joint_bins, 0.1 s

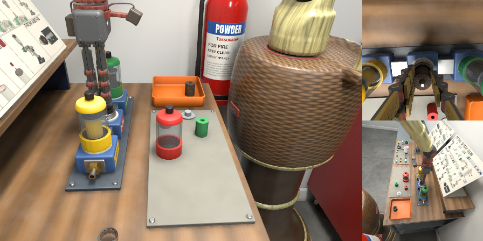R joints -11 18 29 92 0 41 22, 593 108 970, 0 0 -100, -20 -98 0, 27. Torso joints 267. Camera 580 672 1242, -25 -81 -53, -96 27 3

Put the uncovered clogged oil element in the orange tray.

128 125 126 128 129 132 126 31 128
